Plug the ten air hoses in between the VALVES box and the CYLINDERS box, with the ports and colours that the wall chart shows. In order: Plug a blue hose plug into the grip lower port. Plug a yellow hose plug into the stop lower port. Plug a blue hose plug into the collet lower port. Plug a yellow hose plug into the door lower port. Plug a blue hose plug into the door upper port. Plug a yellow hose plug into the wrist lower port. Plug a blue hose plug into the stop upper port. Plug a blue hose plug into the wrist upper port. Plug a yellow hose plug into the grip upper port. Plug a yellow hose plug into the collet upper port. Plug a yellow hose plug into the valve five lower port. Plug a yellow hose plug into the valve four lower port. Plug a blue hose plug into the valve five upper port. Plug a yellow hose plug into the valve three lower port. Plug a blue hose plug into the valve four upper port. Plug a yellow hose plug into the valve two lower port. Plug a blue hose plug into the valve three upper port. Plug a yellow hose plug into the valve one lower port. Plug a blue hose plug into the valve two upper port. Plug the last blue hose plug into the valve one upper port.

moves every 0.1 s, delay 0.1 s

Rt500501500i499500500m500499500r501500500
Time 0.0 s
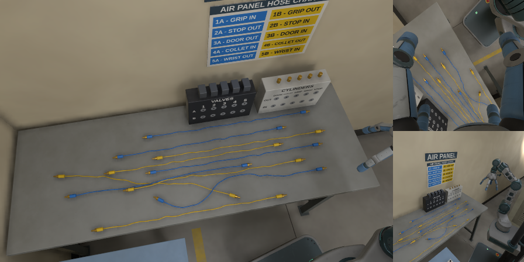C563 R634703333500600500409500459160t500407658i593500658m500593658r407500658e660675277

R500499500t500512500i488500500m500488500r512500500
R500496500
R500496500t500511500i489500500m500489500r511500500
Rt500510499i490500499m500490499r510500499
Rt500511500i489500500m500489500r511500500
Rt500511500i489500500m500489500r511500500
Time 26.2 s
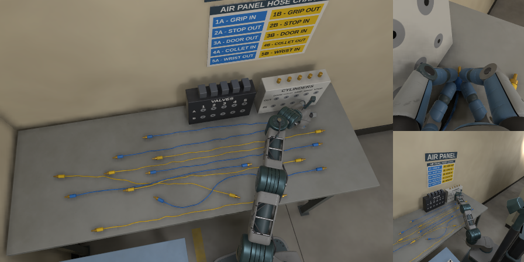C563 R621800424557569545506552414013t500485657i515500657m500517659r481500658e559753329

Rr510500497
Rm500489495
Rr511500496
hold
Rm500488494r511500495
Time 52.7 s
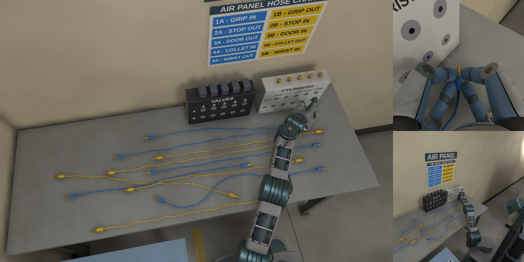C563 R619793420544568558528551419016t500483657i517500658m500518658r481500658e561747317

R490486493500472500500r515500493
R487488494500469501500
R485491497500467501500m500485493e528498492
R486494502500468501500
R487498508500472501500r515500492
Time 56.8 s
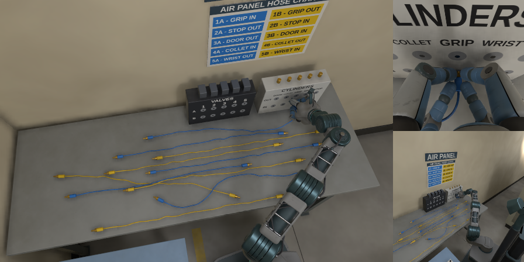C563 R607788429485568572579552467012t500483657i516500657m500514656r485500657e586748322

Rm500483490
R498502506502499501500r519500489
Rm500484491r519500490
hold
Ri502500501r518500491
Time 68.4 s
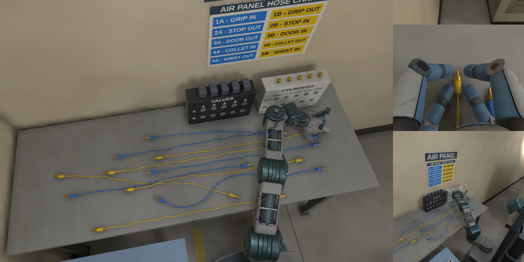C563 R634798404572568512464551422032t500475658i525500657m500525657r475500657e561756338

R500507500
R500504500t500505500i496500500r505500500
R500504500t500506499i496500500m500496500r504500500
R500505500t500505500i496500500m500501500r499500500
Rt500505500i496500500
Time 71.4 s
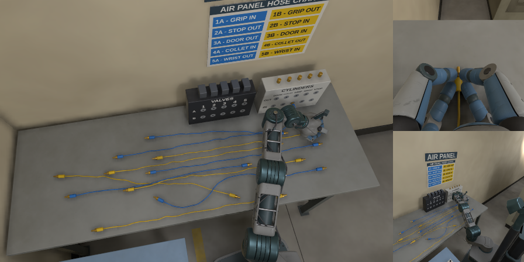C563 R634800404572568512465551422015t500484658i515500657m500518658r482500658e561757338

R500489500500499500500m500484493
R501489500500496500500m500484492r516500493
R499490501500491500500m500483492
R499489503500484500500r517500492
R499487506500478500500m500482491
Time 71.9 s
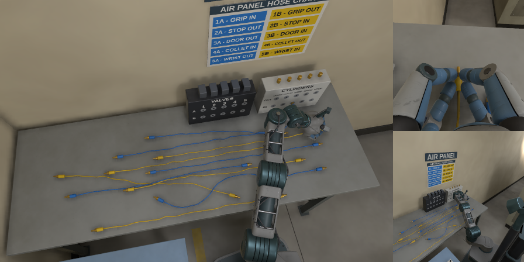C563 R634795405570568521475551418015t500484658i515500657m500518658r482500659e560753332

R500487508500474500500r518500491
R499489511501472501500
R500492512501470501500m500481491r519500491
R500493513500469501500m500481490r519500490
R500494514500469501500r520500490
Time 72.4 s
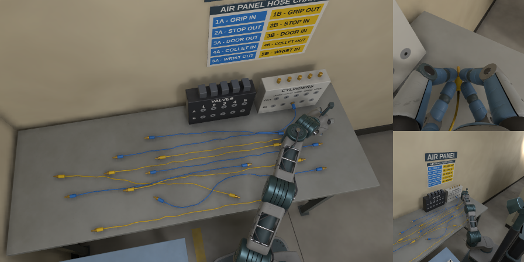C563 R633790411551569552518551416014t500484658i515500657m500518658r482500659e565746315

R499496515501469501500m500480490
R500497515501469501500m500480489r520500489e532504495
R500498515501470501500m500479489r521500489e537509504
R500499517500469501500
R500500517500470501500r522500488
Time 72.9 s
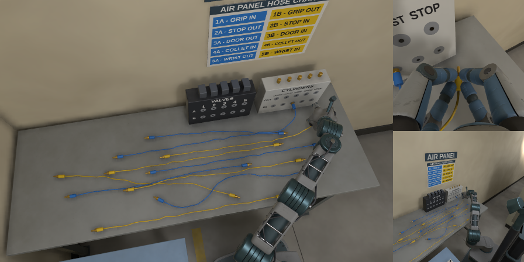C563 R631788420517569571559551437014t500484658i515500657m500518658r482500659e582748316

R501501517500473501500m500479488
R499501515501476501500m500478488
R500501512501482501500r523500487
R500501508501488501500
R500501505m500477488
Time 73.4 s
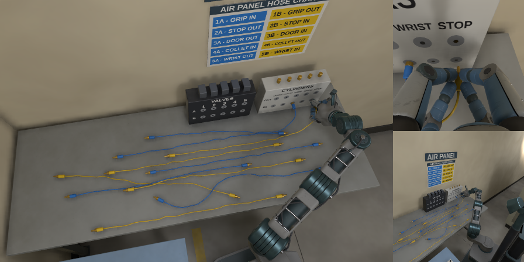C563 R630788427490569572577551462014t500484658i515500657m500517658r482500659e601751325

Rm500477487r524500486
R500500500500499500500
Rm500477487
Rr525500485
Rm500476486
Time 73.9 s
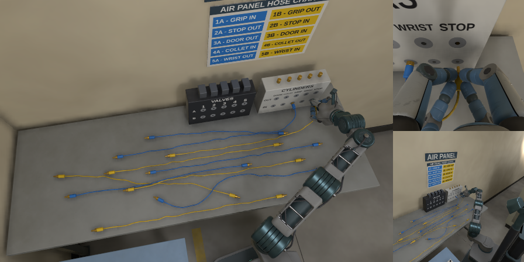C563 R631788428489569572578551464014t500484658i515500657m500517658r482500658e602752326

hold
R500500501r526500485
R499500503500499501500m500475486r526500484
R498501506501499501500m500475485
R499501506r527500484
R498500506r527500483
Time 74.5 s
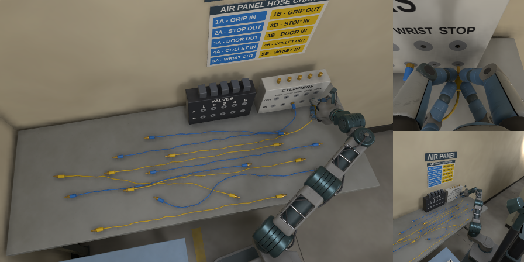C563 R630789430487568572578552465014t500484658i515500657m500517658r483500658e603752327

R499499506m500474485
R499499505
Rm500474484r527500483
R499500503r528500483
Rm500473484
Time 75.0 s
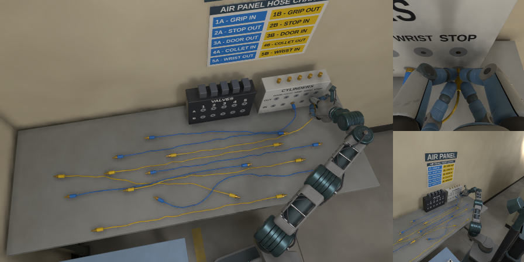C563 R630788431487568572578552465014t500484658i515500657m500517658r483500658e604752328

hold
R498500501m500473483r528500482
hold
R499500502m500472483r529500482
R500500504
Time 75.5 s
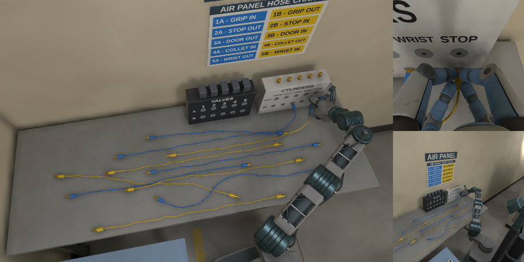C563 R630788432487568572578552465014t500484658i515500657m500517658r483500658e604752328

R499500505
R498501506m500472482
R498501506r530500481
R498501506501500501500m500471482
hold
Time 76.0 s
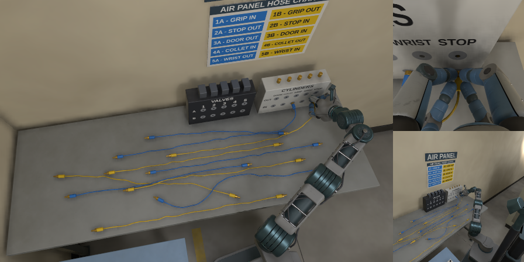C563 R630788433487568572577552464014t500484658i515500657m500517658r483500658e605753329

R497501506502500500500
R496501507r531500481
Rm500471482
R498501507m500470481r531500480
hold
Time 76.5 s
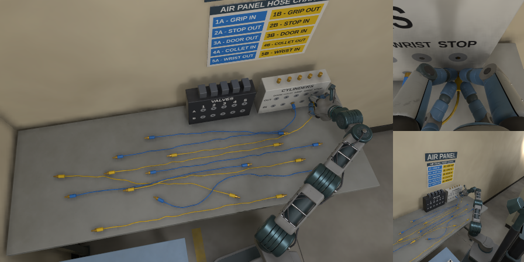C563 R629788434487568573577552464013t500485657i515500657m500517658r483500658e604753329

R497501506
R497501506r532500480
R497501506502499500500
R498501506m500469481
Ri501500500r532500479
Rr533500479
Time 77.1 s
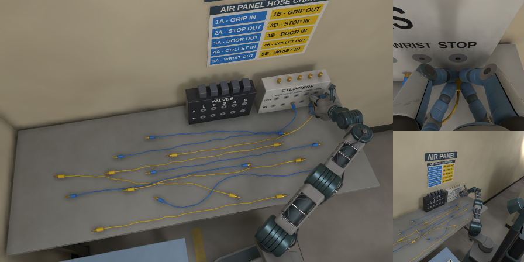C563 R629788434487567573578553465012t500485657i515500657m500517658r483500658e605753329

Ri502500501m500469480
R498501506502500501500t500494501i505500501m500473481r529500480e498506500
R498501503507500501500t500493501i506500501r528500480e494507494
R499501501512500502500t500489501i510500500m500477482r525500481
R499501500516500503500t500484501i516500500m500483484r519500483
R499500499515500503500t500483501i516500500m500485485r517500484
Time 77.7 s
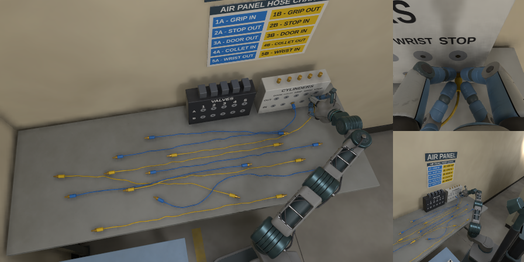C563 R629789433485556582576559473018t500480656i520500656m500517655r483500655e602756325

R499499499510500501500t500484502i515500501m500487487r515500486
Rt500487502i512500502m500490490r512500489
Rt500491502i508500502m500497498r504500497
Rt500500501i497500500m500504504r494500504
Rt500507499i490500498m500505506r493500506
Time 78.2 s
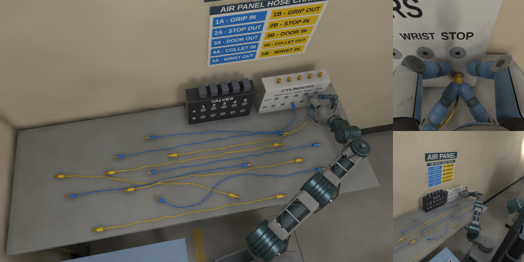C563 R630788433485548586575562479025t500469656i531500656m500514650r489500649e601757323

Rt500508499i488500497m500502503r496500504
Rt500505499
Rt500503499i495500498
Rt500496503i506500504m500512505r487500505
Rm500515506r485500506
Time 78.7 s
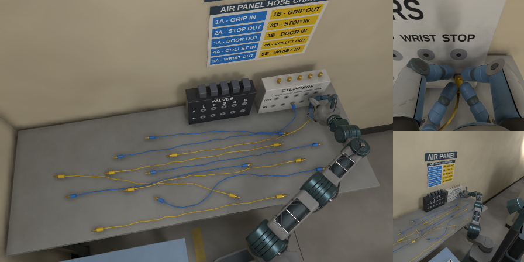C563 R629788433485548586575562479021t500476655i520500654m500517653r483500653e601757323

Ri507500504m500516506r483500506
Rm500508502r493500502
Rt500497501m500501500r501500500
Rt500496501i503500501m500497499
R499498499
R500494495i504500501
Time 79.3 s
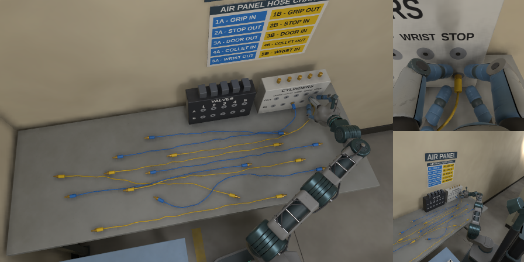C563 R630788433485548586575562478036t500474657i526500657m500529658r472500658e601757323

R502485488497500500500t500496502
R505476480493500499500t500499500i501500500
R500472477492505499500t500501500i499500500e489481488
R490477477493514499500t500502499
R478484479496522500500
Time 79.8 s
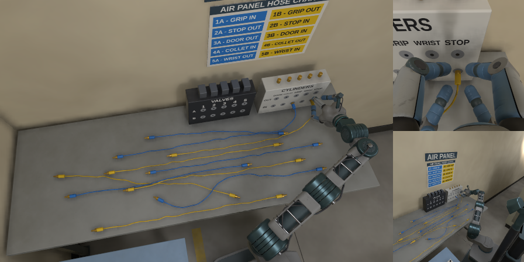C563 R630778424490555583574559469038t500471658i528500658m500528658r473500658e595748316

R472491480497527500500
R470497481496529500500
R469501482495530500500
R469503483496531500500t500503499i495500498m500495498r505500498
R469504485496531500500t500509496i485500494m500485494r515500494
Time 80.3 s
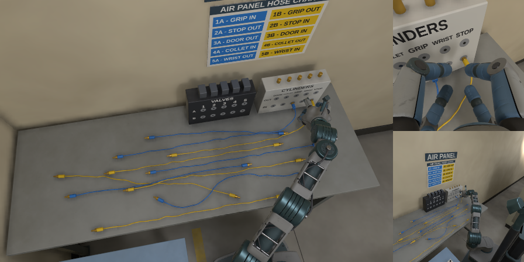C563 R616775415527561575550558435037t500472657i528500658m500528658r473500658e562740302

R468506486496531501500t500504498i493500497m500493497r508500497
R469508487496531501500t500509496i485500493m500485493r515500493
R469510488496530501500t500496502i507500503m500507503r492500503
R469512489497529501500t500496503m500508504
R471515489497528502500i511500505
